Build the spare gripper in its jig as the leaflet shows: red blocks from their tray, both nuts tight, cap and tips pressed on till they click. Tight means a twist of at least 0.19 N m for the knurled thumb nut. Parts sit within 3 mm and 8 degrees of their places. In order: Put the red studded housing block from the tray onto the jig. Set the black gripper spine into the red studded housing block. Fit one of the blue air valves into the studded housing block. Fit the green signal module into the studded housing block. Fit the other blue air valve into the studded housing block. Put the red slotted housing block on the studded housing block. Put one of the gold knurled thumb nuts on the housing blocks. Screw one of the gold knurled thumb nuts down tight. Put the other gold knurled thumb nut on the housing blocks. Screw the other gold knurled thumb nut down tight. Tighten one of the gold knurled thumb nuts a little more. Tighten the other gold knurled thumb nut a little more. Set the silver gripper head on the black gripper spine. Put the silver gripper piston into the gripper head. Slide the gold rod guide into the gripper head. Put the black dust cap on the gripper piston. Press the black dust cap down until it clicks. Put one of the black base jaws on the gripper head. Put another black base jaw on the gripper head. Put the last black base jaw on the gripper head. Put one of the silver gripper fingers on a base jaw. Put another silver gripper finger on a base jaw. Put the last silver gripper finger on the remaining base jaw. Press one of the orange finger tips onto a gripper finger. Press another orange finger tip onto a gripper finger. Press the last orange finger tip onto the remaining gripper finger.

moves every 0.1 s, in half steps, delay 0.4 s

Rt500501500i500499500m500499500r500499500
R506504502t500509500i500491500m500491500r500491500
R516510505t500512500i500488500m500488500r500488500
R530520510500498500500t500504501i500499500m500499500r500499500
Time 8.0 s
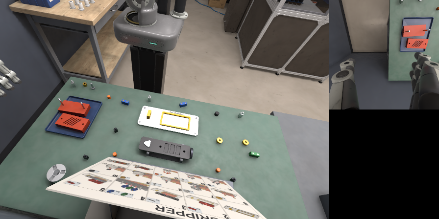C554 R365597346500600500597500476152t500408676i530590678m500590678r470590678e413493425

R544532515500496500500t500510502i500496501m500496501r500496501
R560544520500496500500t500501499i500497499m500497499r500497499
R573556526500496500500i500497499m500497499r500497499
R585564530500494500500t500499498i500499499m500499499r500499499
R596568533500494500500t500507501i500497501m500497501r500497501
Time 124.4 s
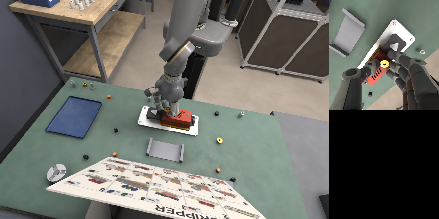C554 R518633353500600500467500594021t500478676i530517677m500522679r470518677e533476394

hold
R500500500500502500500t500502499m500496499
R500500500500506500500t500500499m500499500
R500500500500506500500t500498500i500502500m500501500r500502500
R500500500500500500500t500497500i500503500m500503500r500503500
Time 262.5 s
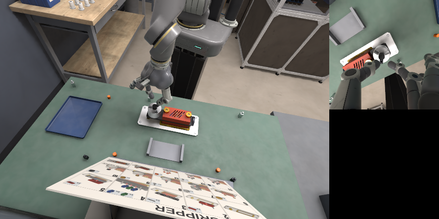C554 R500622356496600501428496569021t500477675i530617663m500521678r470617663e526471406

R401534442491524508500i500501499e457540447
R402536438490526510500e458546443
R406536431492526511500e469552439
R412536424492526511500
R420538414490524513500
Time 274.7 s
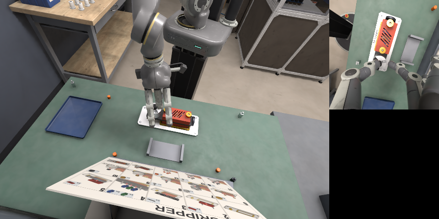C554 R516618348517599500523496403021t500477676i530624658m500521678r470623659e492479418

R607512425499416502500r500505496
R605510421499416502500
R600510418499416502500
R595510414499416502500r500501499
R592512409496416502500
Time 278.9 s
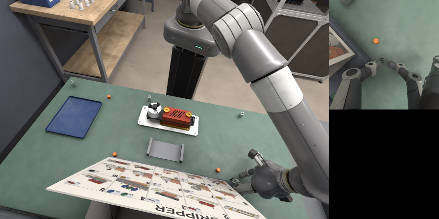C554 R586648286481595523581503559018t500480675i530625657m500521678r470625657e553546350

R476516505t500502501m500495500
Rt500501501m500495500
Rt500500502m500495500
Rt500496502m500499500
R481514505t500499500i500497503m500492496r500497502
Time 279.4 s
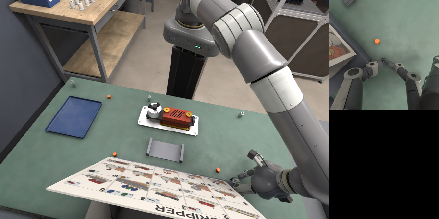C554 R585648285480595523581503559005t500488674i530625657m500517678r470625657e552546349

Rt500504498i500493506m500484493r500493506
Rt500507497i500493506m500480491r500493506
Rt500504498i500492506m500486494r500492506
R484504505t500503499i500492506r500492506
R484494505t500504499i500492506m500487495r500492506
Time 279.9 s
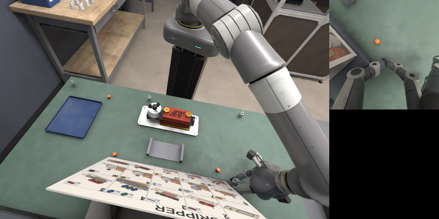C554 R585648285481595523581502558000t500491674i530624658m500514678r470623658e552546349

R481486505i500492505m500486494r500492505
Rt500505498i500492505m500484493r500492505
Rt500506497i500493504m500482492r500492505
Ri500492504r500492505
R500500500500500500500i500493504r500493504
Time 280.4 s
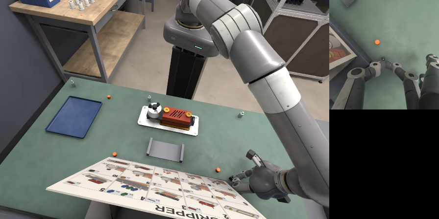C554 R584646286482595524582501558000t500493673i530610668m500511677r470610668e550545349

Rt500505497i500494503m500483492
R497500500t500505497i500494503r500497501
Ri500496502m500485493r500497501
Rt500505497i500497501r500497501
R496496499t500501499i500494502m500492496r500493503
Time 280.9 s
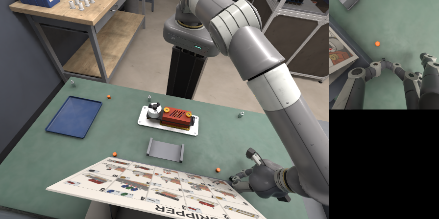C554 R584646286482595524582501558000t500493673i530599674m500510676r470599675e551544350

R496488499t500495501i500493503m500501500r500492504
R496476502t500494501i500502499m500502500r500501500
R494466508i500510495m500502501r500510495
R491456516t500500499i500515493m500496498r500515492
R480452530500504500500t500494502i500518490m500505502r500518489
R467452547501506498500t500498502i500525483m500500502r500525483
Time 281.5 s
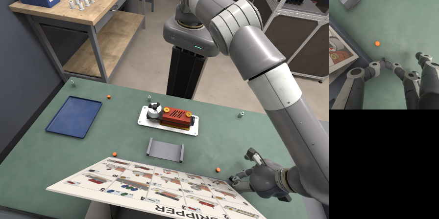C554 R584644286482595524582501558000t500490673i530591678m500511677r470591678e550542350

R452460564501506498500
R439468577501508498500t500501501m500497501e413426532
R427478590503510500500t500503500m500495499e407430540
R415486596503510500500t500503500m500496499e408432548
R407488595504512498500t500504500e410438555
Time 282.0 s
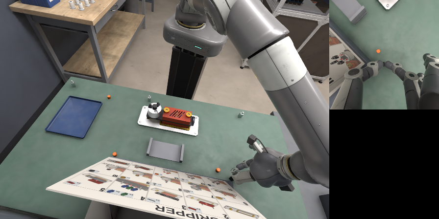C554 R578632295483596524583501555005t500484675i530617663m500513678r470618663e537524354

R404488590504512498500t500504500m500498500e416444562
R399490584502512497500t500501500m500498499e423448565
R394490577501512498500t500505498i500497503m500490496r500498502e428452568
R387490573503512500500t500504498i500493506m500492497r500491507e434458570
R386490564503510500500t500502499m500495498e442464569
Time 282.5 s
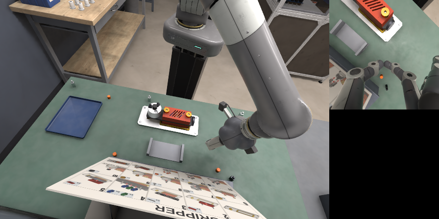C554 R556628320486596526588500547000t500487676i530625657m500509678r470625657e512506369

R389490557503510500500t500502499i500494505r500494505e449470567
R398492548503510500500i500495504m500495498r500494504
R414494538503508500500t500502499i500495503m500496498r500494504
R435494526503506500500i500497502r500497502
R455496516i500498501r500498501
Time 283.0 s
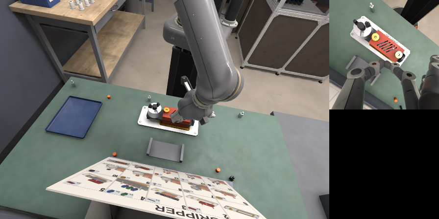C554 R527625340490596527593499538000t500488676i530619662m500508678r470616664e495494389

R472498511500502500500t500502499i500497502
R486500505
hold
hold
R500500500
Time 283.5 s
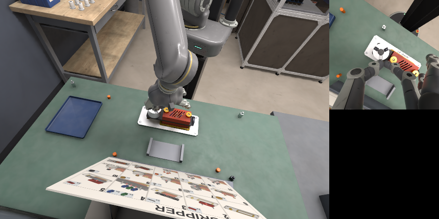C554 R508623348493596529595497532000t500488676i530613666m500508678r470611667e489491398

hold
hold
Rt500501499
hold
Rm500497499
hold
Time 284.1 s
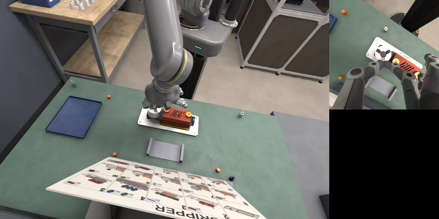C554 R507623349493596529595497532000t500487675i530611668m500507678r470610668e489491398

R502500497r500501500
R509500492500502500500t500497500i500505497m500503500r500505497
R520504483497506500500t500491500i500511492m500511500r500511492
R536506472496508499500t500489500i500513490m500515500r500512490
R549508462496510499500r500510492
R564510448493514500500
R577512438491516498500m500502500e515526456
R588514431488518499500e520530450
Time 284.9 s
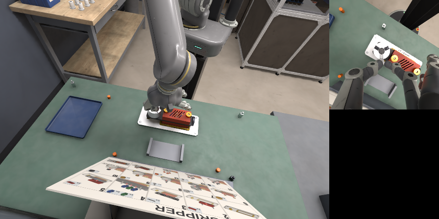C554 R513624344494596527596498528015t500479675i530622660m500518678r470621660e491492395

R593516427488520499500m500499500
R595516424488520499500
R595516424486520499500
R595514424486522499500
R597514425487522500500
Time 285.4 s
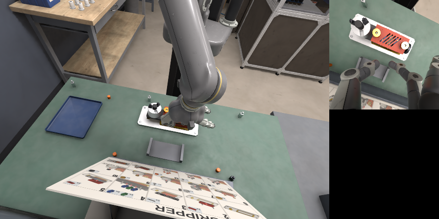C554 R533628327498598520599499513023t500476675i530624657m500522678r470625657e497499382

R598516424487520500500e557538451
R594516426487518500500e559540455
R586514430487518500500e562536462
R577512438489516502500e560532468
R563508450489514502500e551526476
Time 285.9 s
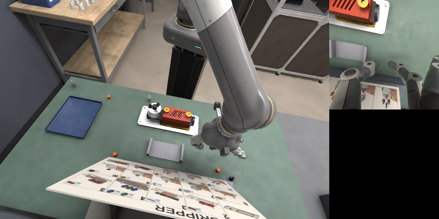C554 R562633304501600509600500490022t500476675i530624657m500521678r470625657e512509367

R549506459492510501500
R533504473494506501500
R520504483496504499500
hold
hold
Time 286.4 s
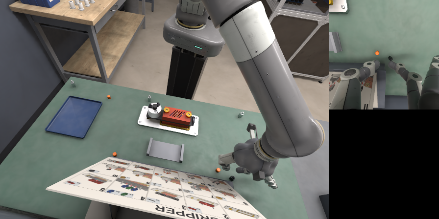C554 R579635290500600502598501478022t500476675i530624657m500521678r470625657e528518358

R498498499
hold
hold
hold
R499500502
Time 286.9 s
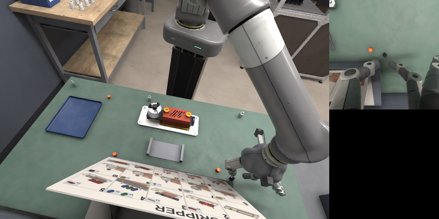C554 R582636288500600500597500476022t500476675i530624657m500521678r470625657e530519357

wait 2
R500492500500498500500
R500484500502494501500
R500478500506484499500
R503476500510470500500
R501476498514456501500
R504476498518442503500
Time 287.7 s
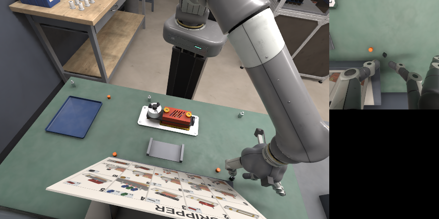C554 R582634288500600501598500478022t500476675i530624657m500521678r470625657e530519357

R506484499521434506500e535536484
R506492499522432507500e545544481
R506508499520436507500
R504522501517444508500
R504536501512458507500
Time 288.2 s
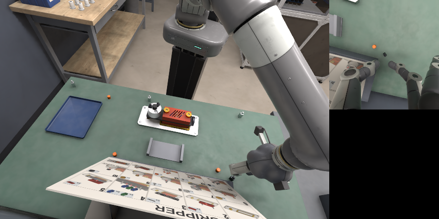C554 R582628287496599512598502518022t500476675i530624657m500521678r470625657e535523355

R503544500508472506500
R500548500504484505500
R499544502
R499534502
R498526499t500499501
